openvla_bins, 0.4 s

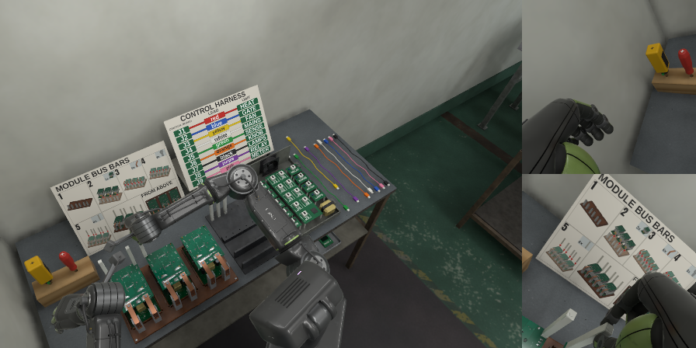R -392 209 1226, -5 63 77, -57 -65 50, 0, tips 16 36 124, 16 57 126, 7 45 63, -10 43 56, -22 42 51. L -423 348 926, -5 63 78, 99 13 -5, 65, tips 15 -6 124, 21 -87 125, 4 -87 125, -13 -87 122, -28 -90 109. Base. Camera 1339, 5 -63 -78

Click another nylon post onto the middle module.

128 130 137 128 128 128 0 128 128 128 128 128 128 128 128 128 128 128 128 128 128 128 128 128 128 128 128 128 175 128 128 128 128 128 128 128 128 128 128 128 128 128 128 128 128 128 128
